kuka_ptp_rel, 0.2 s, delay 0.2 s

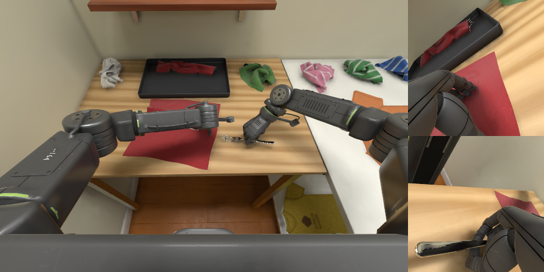R joints 67 43 -92 78 116 -71 -99, 466 -183 859, 0 0 -100, -54 84 0, 0, tips 15 33 90, 17 42 91, 6 38 54, -8 35 48, -18 35 44. L joints 64 14 -93 85 26 -75 95, 550 -14 862, 3 -6 -100, -98 -19 -2, 81, tips 13 8 104, 18 -88 104, 4 -87 105, -10 -89 102, -23 -86 87. Torso joints 781. Base. Head 0 57. Camera 123 -1 1437, 54 0 -84, 0 -100 0

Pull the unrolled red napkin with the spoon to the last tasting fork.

L: PTP_REL {A1 -0.10, A2 -0.82, A3 0.25, A4 -0.87, A5 0.03, A6 -0.46, A7 0.23}
